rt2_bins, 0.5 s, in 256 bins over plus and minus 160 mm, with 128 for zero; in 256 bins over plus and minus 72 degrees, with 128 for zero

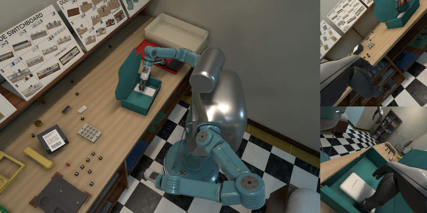R 444 -257 874, 0 0 -100, 30 96 0, 78, tips 15 0 125, 21 93 125, 4 93 125. L 335 397 938, 0 0 -100, -87 50 0, 40, tips 15 -19 124, 21 -74 125, 4 -74 125. Base. Camera 354 730 2017, -2 -58 -81, -99 -8 8

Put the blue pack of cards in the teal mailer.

0 102 62 159 128 128 119 48 128 128 128 128 128 128 128 128 128 128 128 128 128 128 128 149 128 128 128 128 128 128 128 128 128 128 128 128
